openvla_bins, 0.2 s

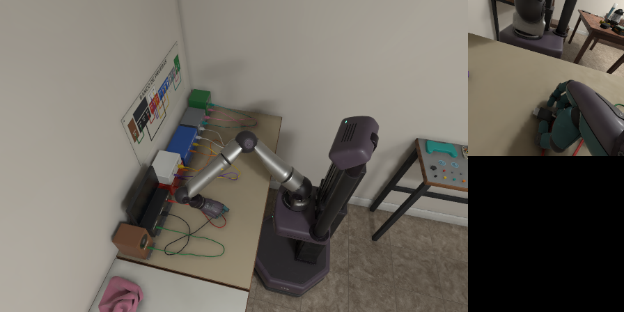R -72 253 1364, 16 32 93, 92 29 -25, 17, tips 17 25 106, 17 69 108, 6 44 74, -10 40 66, -21 40 60. Base. Camera 1220, 0 -63 -78

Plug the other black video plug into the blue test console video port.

128 128 128 128 128 128 26 129 132 128 128 124 128 128 128 128 128 128 128 128 128 128 128 128 128
